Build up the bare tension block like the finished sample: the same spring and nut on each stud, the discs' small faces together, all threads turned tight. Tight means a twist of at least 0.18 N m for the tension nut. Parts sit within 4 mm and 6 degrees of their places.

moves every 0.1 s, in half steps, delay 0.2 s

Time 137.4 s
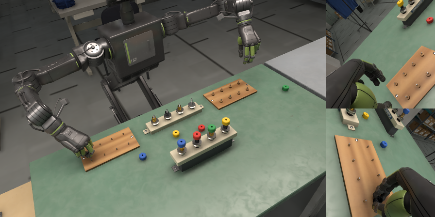C543 R409682392500600500595500468006t515535624i524555625m506557625r490543556l478542551e342642456 L576652487500600500479500598041t515481624i524426625m506426625r490460566l479461560e572630582

Rt503517494i497489495
hold
hold
R501494502 L510502498t501497500i500501500
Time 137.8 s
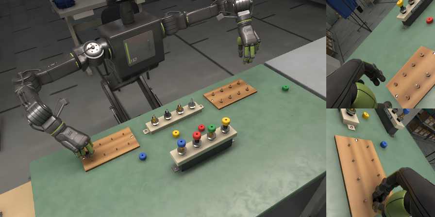C543 R409682392500600500595500468005t515535624i525554625m506557625r490543556l478542551e342642456 L576652487500600500479500598041t515481624i524426625m506426625r490460566l479461560e572630582

R501488502 L522508495t501492499i499504500m500503500r500500498l500500499
R501468502 L540516487t500497500i500502500m501501500r500500499l501500500
R505450502 L559522481t501492498i500505499m500504499r500500498l500500498
R523436512 L578528474500502500500t500503501i500499500m500500501r500500501l500500501
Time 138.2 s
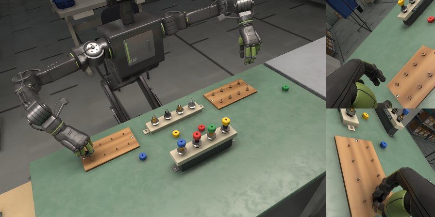C543 R409679392500600500595500468005t515535624i524554625m506557625r490543556l478542551e342642456 L581654485500600500479500598033t515476624i523428625m506428625r490460565l479461559e572630581

R545432522 L590532471500504500500i500499500m500500501
R570452535 L594536470500508500500l500500501
R585476545 L594534470500510500500e502502440
R592490549e532512468 L593534468500510500500
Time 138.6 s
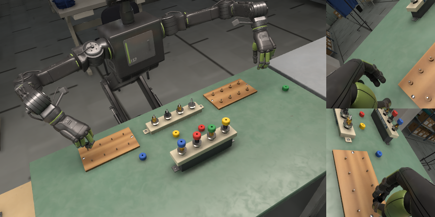C543 R416667395500600500595500468005t515535624i524554625m506557625r490543556l478542551e346644452 L596660480500600500481500598035t515478624i524428625m506428626r490460566l478461560e573632572

R589490548e538508466 L591532469499508498500
R585490545 L578538474499508498500
R581492545 L565540480499508498500
R583492544 L545540487499508498500
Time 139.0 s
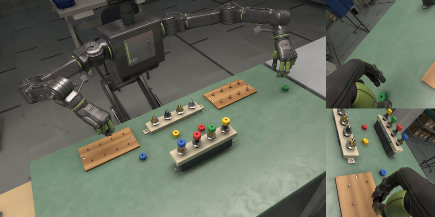C543 R438665406500600500595500468005t515535624i524554625m506557625r490543556l478542551e354646445 L618669472499600501489499599036t515479625i524428625m506428626r490460566l478461560e572633554

R586492547 L521536493499508498500
R589490548 L508526499499508498500
R590490550499498498500 L503514503
R590490550 L499506503500502500500
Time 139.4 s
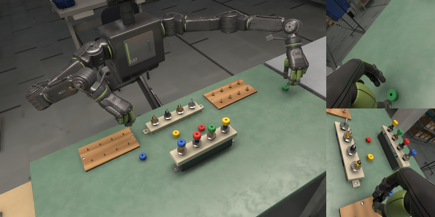C543 R454664415500600500595500468005t515535624i524554625m506557625r490543556l478542551e367649436 L624677470500600500495500600036t515479625i524428625m506428626r490460566l478461560e570637543

R589492548i496488495e587496469
R591490548e586490473
R589490548
R589490548
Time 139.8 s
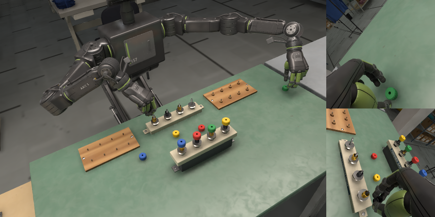C543 R476662426500600500595500469006t515535624i523555625m506557625r490543556l478542551e385649430 L625679470500600500496500600036t515479625i524428625m506428626r490460566l478461560e570637542

R589492548
R589490548
R588490547
R583494544
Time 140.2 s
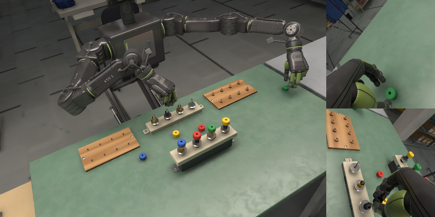C543 R493660435500600500595500469006t515535624i523555625m506557625r490543556l478542551e406646427 L625679470500600500496500600036t515479625i524428625m506428626r490460566l478461560e570637542

R575498541
R555508531
R532516519
R512516508
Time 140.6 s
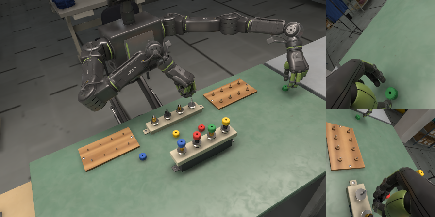C543 R512660445500600500595500469006t515535624i523555625m506557625r490543556l478542551e423645430 L625679470500600500496500600036t515479625i524428625m506428626r490460566l478461560e570637543

R502512504
R496506502500498500500
hold
Rt502516495
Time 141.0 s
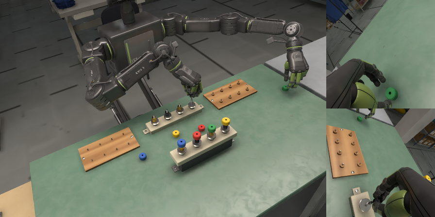C543 R514663446500600500595500469006t515535624i523555625m506557625r490543556l478542551e425647430 L625678470500600500496500600036t515479625i524428625m506428626r490460566l478461560e570637543

hold
hold
hold
hold
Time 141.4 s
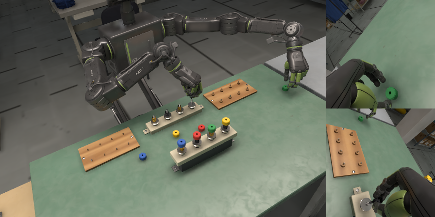C543 R514663446500600500595500469006t514535624i523554625m506557625r490543556l478542551e425646430 L625678470500600500496500600036t515479625i524428625m506428626r490460566l478461560e570637543

R494498501 L494496501
hold
R496498500 L495496502
hold
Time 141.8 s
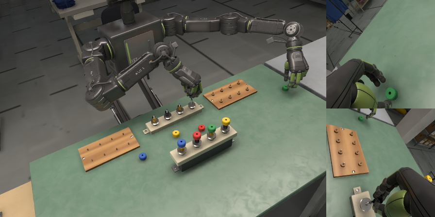C543 R514663446500600500595500469006t514534624i523554625m506557625r490543556l478542551e424647430 L624678470500600500496500600036t515479625i524428625m506428626r490460566l478461560e570637543

Rt504517494m500494498
R498500501
R501504502 L495502502
R502508504 L493508505
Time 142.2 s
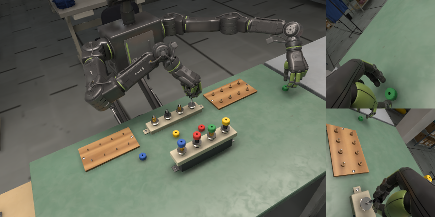C543 R514663446500600500595500469006t514535624i523554625m506557625r490543556l478542551e424647430 L624678470500600500496500600036t515479625i524428625m506428626r490460566l478461560e570637543

R502512504 L494520507
R499518503 L493526505
R496522502 L495524502
R496524502 L496514502
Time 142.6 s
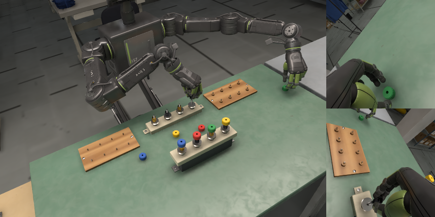C543 R515666446500600500595500469006t514535624i523554625m506557625r490543556l478542551e424648430 L624682471500600500496500600036t515479625i524428625m506428626r490460566l478461560e571639546

R496522502 L496508500
R498522501e496508500 L496502502
R497516499
R497508499 Lt500493500i500504500m500506500
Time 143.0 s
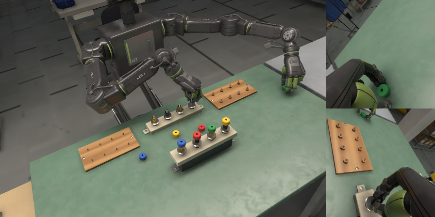C543 R514671447500600500595500469006t514535624i523554625m506557625r490543556l478542551e423651430 L624686471500600500496500600036t515479625i524428625m506428626r490460566l478461560e571641547

R496504502 L496496500500502500500
R496502502 Li500504500m500506499
Lt500494499i500504500m500506499
Lt500495500i500504500m500505500
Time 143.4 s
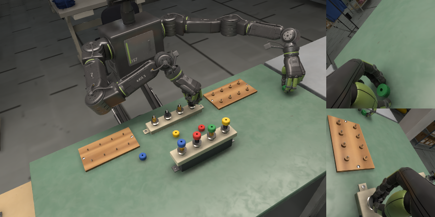C543 R514674447500600500595500469006t514535624i523554625m506557625r490543556l478542551e423652430 L623686471500600500497500600026t515473625i524431625m506433626r490460566l478461560e571641546

Lt499500500i500504500m500499500
Li500505500m500499500
Rt503513496i499491497m500495498 Lt500493498i500501499m500504498
R498498501500502500500t501504499i500497499m500498499 L496494502t502486496i499503499m500508498r500500497l501500498
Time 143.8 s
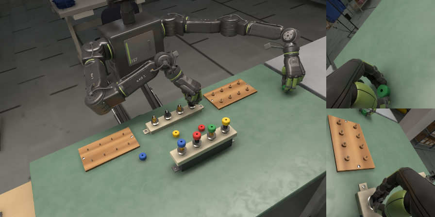C543 R514674447500600500595500469006t514535624i523554625m506557625r490543556l478542551e423652430 L623685471500600500497500600023t515472625i524435625m506434626r490460566l478461560e571641546

Rt500499500i500501500m500501500 L496488502m500506498
R498492501500502500500t500497500i500503500m500503500 L498468501t502487497i499505499m500507498r500500497l501500497
R497482499t500495500i500505500m500505500 L496446500i499506498r500500497
R496460500t501492500i499513500m500510500r500498504l501498502 L479426498t500487496r500500497l501500498
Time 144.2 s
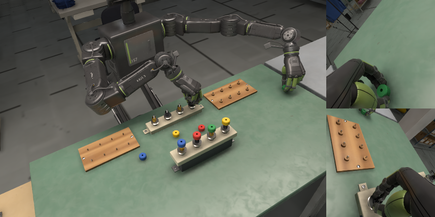C543 R514674447500600500595500469009t514533625i524555625m506558625r490543556l478542551e423652430 L624684471500600500497500600020t516470624i524435625m506435626r490460564l479461558e571640546

R491442500t501495500i500511500m500507500r500499504l500499503 L459420492m499508497r500500497l500500498
R469434489i500507500r500498507l500499504 L434440485r500500497l500500498e507472536
R444440477l500499503 L410470478
R419460466500502500500i500499500r500500503l501498504 L396488478500502500500t501486496i499506498r500499497l500499498
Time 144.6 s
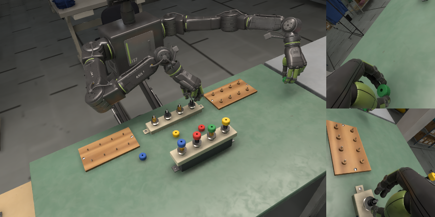C543 R513665446500600500595500468026t515526625i523567625m506567625r490541559l478541553e422646430 L618669470500600500497500600020t516470624i523435625m506436626r490460560l479460555e572633551

R409482461500506500500t500501500r500500502 L396490476500504500500t501484495i499507498m500509496l500499498
R404492459500508500500r500500502l501499503 L397490475500506500500t501482495i499508498l500499498
R404494459500510500500 L397490475500508500500r499499499l500499498e499490507
R404494461501512502500r500500502 L397490475498510501500
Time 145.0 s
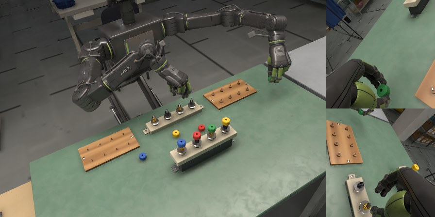C543 R496658439500600500594500465025t515527625i523567625m506567625r490541564l479539558e406646427 L597667464500600500499500600020t516470624i523435625m506436625r490459557l479460553e573633558

R404492461501514502500r500500501e406494511 L397490475498510501500r500498499l500499499
R404492461500514500500e407498517 L399490474500508500500
R404492459500512500500e407500523 L399490474501508502500
R404494461501512502500 L400492476501508502500
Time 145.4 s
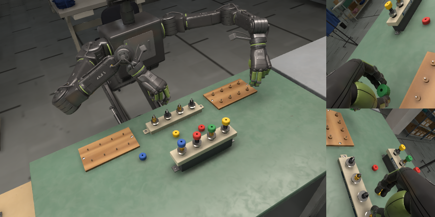C543 R476656430500600500590500457025t515527625i523566625m506567625r490541566l479538559e385646429 L576665459500600500506500600019t516470624i523435625m506436625r490458556l478458551e572630556

R406492460501512502500 L400490476500508500500
R406492460500512500500 L400490476500508500500
R406492460500514500500 L400490476498510501500e487482460
R404492461500514500500 L400492476498510501500e483478457
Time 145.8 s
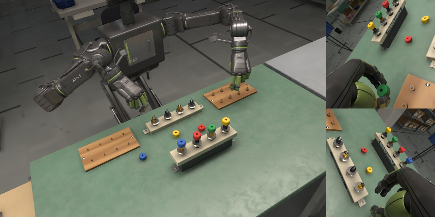C543 R456655421500600500586500449025t515527625i523566625m506567625r490541566l479538559e366645437 L554664453500600500511500599019t516470624i523435625m506436625r490457556l478458551e571628549

R405492463500512500500 L401492478500508500500
R407492462499512503500 L401492478500508500500
R407492462499512503500 L403490477498508501500
R407492462500512500500 L403490477499508503500
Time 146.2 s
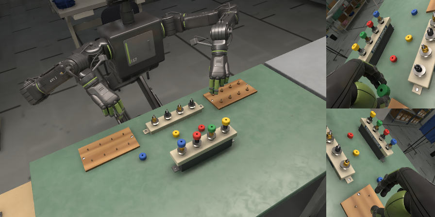C543 R435654412501600500581500441025t515527625i523566625m506567625r490541566l479538559e351643447 L532662447500600500518500598019t516470624i523435625m506436625r490457556l478458551e567624539

R407492462500514500500 L403492477500508500500e464480442
R412492464500514500500 L408496479500508500500e460478443
R421492469498512501500 L420500483498508501500
R442494477498512501500 L447510488498508501500
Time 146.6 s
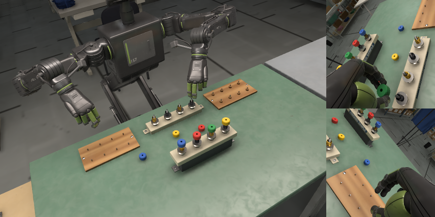C543 R415653403500600500574500433025t515527625i523566625m506567625r490541566l479538559e341640458 L511661442500600500524500597019t516470624i523435625m506436625r490457556l478458551e559620527

R463496486501512502500 L472518495500508500500
R479496492501508502500 L490516498501506502500
R488496497498506501500 L498510501
L501502502498502501500
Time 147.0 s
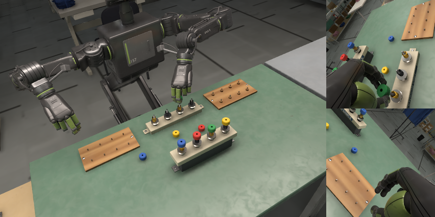C543 R403653398500600501568500427025t515527625i523566625m506567625r490541566l479538559e338638461 L500664439500600500530500596019t516470624i523435625m506436625r490457556l478458551e556621522

hold
hold
hold
hold
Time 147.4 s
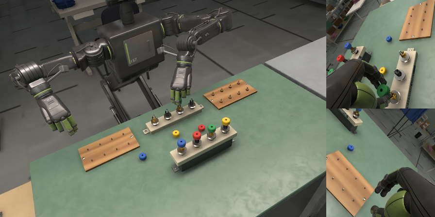C543 R402652397500600500567500426025t515527625i523566625m506567625r490541566l479538559e338638462 L500665439500600500531500595019t516470624i523435625m506436625r490457556l478458551e556622522

L502498504
R504496505 L504500505t500483495r499499500
R506496504 L504500505
hold
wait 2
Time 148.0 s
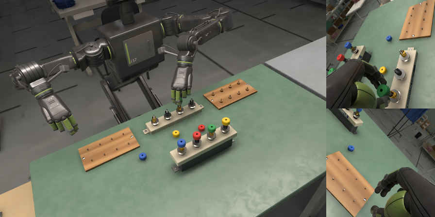C543 R403652398500600500567500426025t515527625i523566625m506567625r490541566l479538559e338638462 L501665439500600500531500595019t515470624i523435625m506436625r490457556l478458551e557622522

L502500504
L502504504
L502508504
L499510503
L501510502
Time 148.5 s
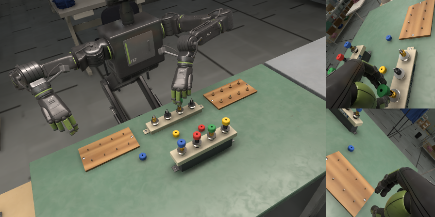C543 R403652398500600500567500426025t515527625i523566625m506567625r490541566l479538559e338638462 L501666439500600500531500595019t515470624i523435625m506436625r490457556l478458551e557623522

L501508502
L502508504
L500508504
L501506502
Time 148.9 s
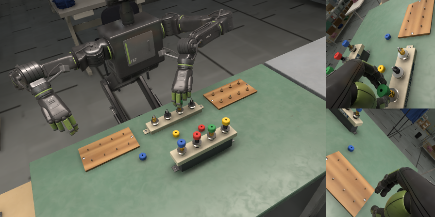C543 R403652398500600500567500426025t515527625i523566625m506567625r490541566l479538559e338638462 L501669439500600500531500595019t515470624i523435625m506436625r490457556l478458551e557624522

L501502502
hold
hold
L501498502502520499500t501482494i499508498m500510496
L502498504502544499500t501481493i499509497m500511496
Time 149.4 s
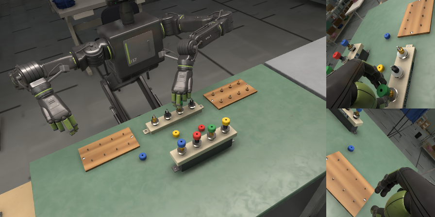C543 R403652398500600500567500426025t515527625i523566625m506567625r490541566l479538559e338638462 L501670439500600500531500595019t515470624i523435625m506436625r490457556l478458551e557625522

L502498504500566500500
L502498504500580500500
L502498504500590500500t501481494
L502498504500596500500
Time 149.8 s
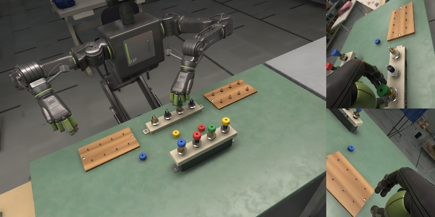C543 R403652398500600500567500426025t515527625i523566625m506567625r490541566l479538559e338638462 L501670439500600500562500578019t515469624i524435625m506436625r490457556l478458551e557632520

L502498504500600500500
L502498504500598500500
L502498504500584500500t501489497i499505499m500506498
L502498504500564500500t500499500i500501500m500501500
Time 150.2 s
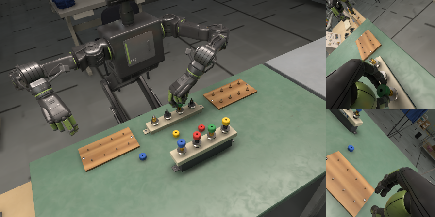C543 R403652397500600500567500426025t515527625i523566625m506567625r490541566l479538559e338638462 L501670439500600500598500519019t515470624i524435625m506436625r490457556l478458551e546638507

Lt500502500i500498500m500498500
L502498505499488498500t500503500i500496500m500496500
L504500505499448498500t500506500i500493500m500493500r500501502l500501501e549502537
Re500500500 L503500503499414498500t500506500m500494500r500502503l500502504
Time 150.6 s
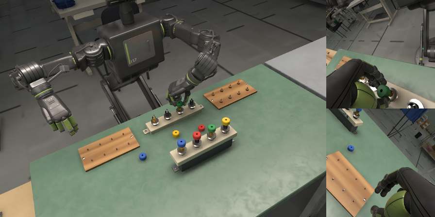C543 R403652397500600500567500426025t515527625i523566625m506567625r490541566l479538559e338638462 L501669439499600500599501483023t515472625i524434625m506434625r490457556l478458551e541638503

L499498503499398498500t500504500i500498500m500497500r500502507l501503504
L497494503498396501500r500500504l501501505
L497498503496400502500r500500503e545460557
L499496503496408502500r500500502l501500503
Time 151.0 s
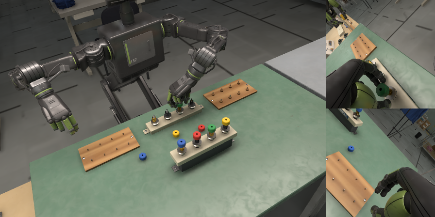C543 R403652398500600500567500426025t515527625i523566625m506567625r490541566l479538559e338638462 L501670439501600501585499553034t515478625i524429625m506428625r490459562l478461555e554635516

L499496503498412501500r500500502l500500502e508438527
L499498503499414503500r500500502l500500502
L499496503499414503500
R501496502500500500500 L501498502500412500500r500501501e477482477
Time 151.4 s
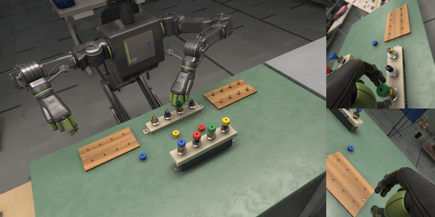C543 R403652398500600500567500426025t515527625i523566625m506567625r490541566l479538559e338638462 L501670439501600500542499591034t515478625i524429625m506428625r490459564l478461558e557623522

L500498500500402500500r500501501
L500498500498392501500
L500496500498388501500
L500496500500388500500e416472438
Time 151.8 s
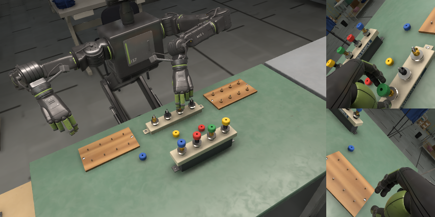C543 R403652398500600500567500426025t515527625i523566625m506567625r490541566l479538559e338638462 L501670439500600500475500597034t515478625i524429625m506428625r490459565l478461559e550618515

L501498502502388499500e408476440
L501498502500388500500
L500500504500386500500
L500500504503388501500
